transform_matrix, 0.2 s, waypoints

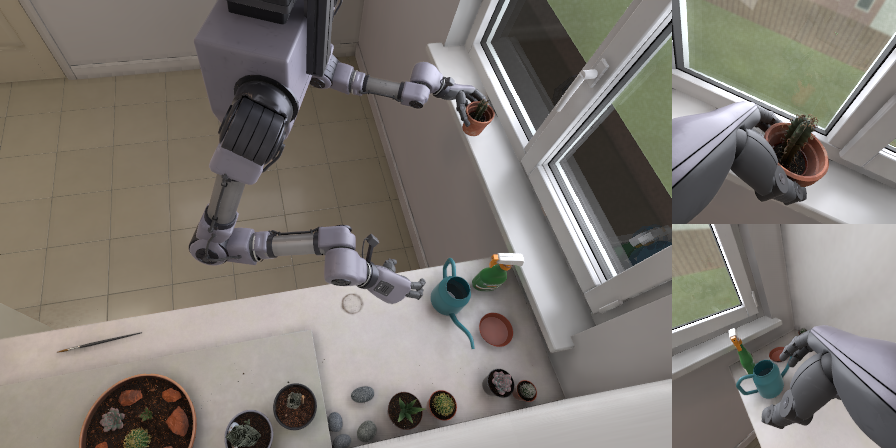R 419 -252 1087, 33 62 -71, 88 -47 0, 70, tips 15 4 125, 24 89 126, 5 89 126, -11 40 66, -27 38 59. L 554 362 1059, 69 -47 -55, -56 -83 0, 74, tips 15 -3 125, 25 -93 125, 5 -91 126, -14 -86 122, -36 -86 109. Base. Camera 269 -701 2114, -5 46 -88, 97 24 7
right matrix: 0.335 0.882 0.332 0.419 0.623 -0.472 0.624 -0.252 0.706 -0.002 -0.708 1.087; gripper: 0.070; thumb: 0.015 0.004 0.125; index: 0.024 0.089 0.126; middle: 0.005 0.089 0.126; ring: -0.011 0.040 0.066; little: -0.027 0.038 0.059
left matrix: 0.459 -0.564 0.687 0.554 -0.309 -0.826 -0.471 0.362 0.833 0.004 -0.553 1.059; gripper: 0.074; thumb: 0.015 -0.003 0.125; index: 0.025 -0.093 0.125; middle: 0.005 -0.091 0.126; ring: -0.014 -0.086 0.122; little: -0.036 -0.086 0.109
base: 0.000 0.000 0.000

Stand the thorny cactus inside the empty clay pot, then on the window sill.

right matrix: 0.335 0.882 0.331 0.420 0.623 -0.471 0.625 -0.252 0.707 -0.003 -0.707 1.087
left matrix: 0.498 -0.420 0.759 0.585 -0.234 -0.908 -0.348 0.368 0.835 -0.004 -0.550 1.055; gripper: 0.059; thumb: 0.019 -0.035 0.122; index: 0.023 -0.072 0.125; middle: 0.004 -0.081 0.125; ring: -0.015 -0.087 0.122
